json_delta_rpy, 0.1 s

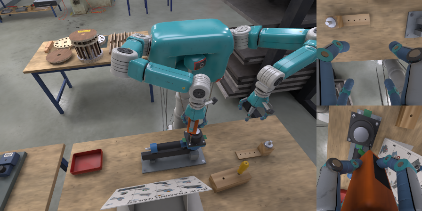R 457 -57 356, 0 -1 -100, 91 -41 1, 35, tips 0 -23 122, 24 0 122, 0 25 122, -24 0 122. L 395 239 323, 0 0 -100, 71 -71 0, 85, tips 0 50 124, 49 0 123, 0 -49 123, -49 0 123. Base. Camera 895 -209 962, -68 1 -73, 7 100 -5

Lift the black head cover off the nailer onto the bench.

{"right": {"position": {"x": 0.8, "y": -0.3, "z": -0.3}, "grip": 0.16}}
